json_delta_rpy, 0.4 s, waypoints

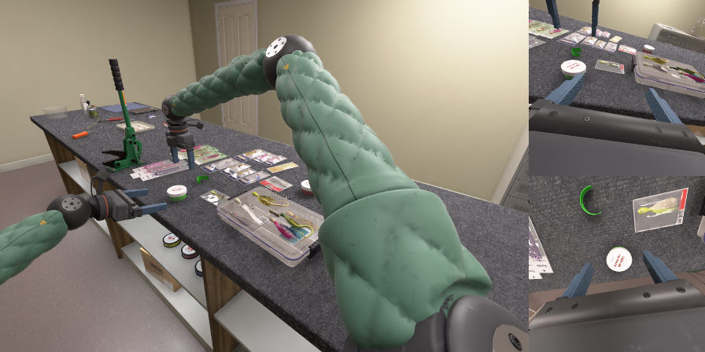R 950 -548 1035, -1 0 -100, -100 -6 1, 88. L 823 -354 1015, -3 -97 -25, -100 3 0, 110. Camera 127 -74 1431, 59 -68 -45, -75 -66 1

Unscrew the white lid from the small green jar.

{"right": {"position": {"x": 37.3, "y": 5.4, "z": -43.6}, "rotation": {"roll": 0.0, "pitch": -0.2, "yaw": -29.4}}, "left": {"position": {"x": 18.4, "y": -53.5, "z": -24.8}, "rotation": {"roll": -12.9, "pitch": 0.5, "yaw": 15.2}}}
